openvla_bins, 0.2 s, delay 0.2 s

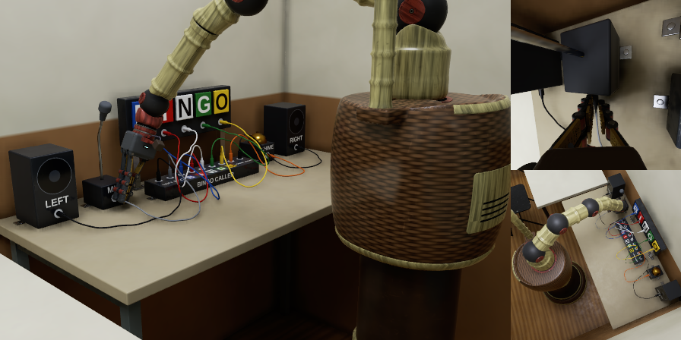R -373 73 1558, -31 95 -4, 59 22 78, 10. Base. Camera 1308, 0 -96 -27

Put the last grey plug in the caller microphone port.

128 128 129 125 127 131 1 128 128 128
